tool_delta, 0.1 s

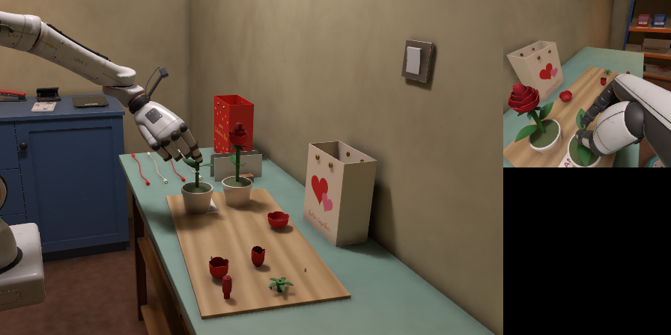R -142 435 1305, 52 81 29, 48 1 -88, 0, tips 22 51 177, 23 78 178, 9 64 89, -15 61 79, -31 60 72. Camera 611, 1 33 94, 100 -4 0

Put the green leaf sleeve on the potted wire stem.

R496500505500500500500t502512497i501489496m500500500r500500500l501500500
